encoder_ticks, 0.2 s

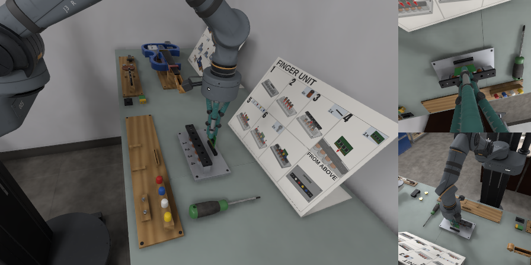R joints 28 -28 49 82 -15 58 -47, 632 -78 83, -2 0 -100, 51 -86 -1, 5. Torso joints 820. Base. Camera 405 -547 493, 29 73 -62, 95 -30 8
2369,1735,2609,2985,1877,2704,1515,5,820,0,0,2048

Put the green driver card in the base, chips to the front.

2366,1738,2630,2973,1881,2682,1522,0,820,0,0,2048
